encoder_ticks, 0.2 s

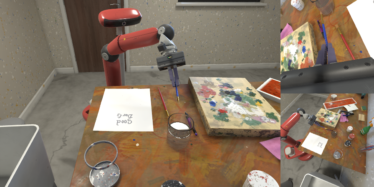R joints -52 -8 -39 77 -38 77 -109, 502 -70 997, 58 -42 -70, -77 -55 -32, 5. Torso joints 187. Camera 792 -631 1367, -54 63 -56, 76 65 1
1455,1953,1599,2921,1616,2923,810,5,187

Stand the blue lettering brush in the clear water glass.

1487,1975,1588,2853,1644,2902,972,0,187
